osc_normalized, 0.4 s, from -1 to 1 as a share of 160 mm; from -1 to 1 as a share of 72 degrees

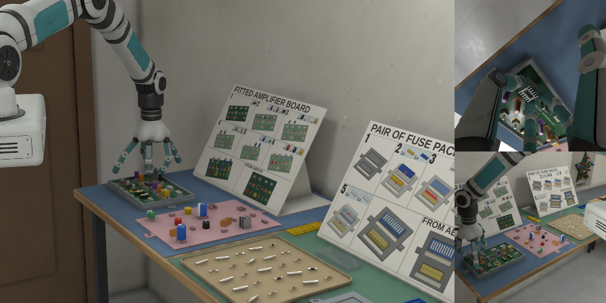R 446 539 40, 0 0 -100, 32 -95 0, 31, tips 0 -24 147, 99 -32 139, 14 19 146, -14 19 146, -100 -33 139. Base. Camera 214 -1444 650, 21 94 -27, 98 -22 0

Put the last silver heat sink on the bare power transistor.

[0.000, 0.000, 0.007, 0.000, 0.000, 0.000, 0.59, 0.000, 0.000, 0.000, 0.039, -0.009, -0.029, 0.000, 0.000, 0.000, 0.000, 0.000, 0.000, -0.032, -0.010, -0.027, 0.000, 0.000, 0.000]
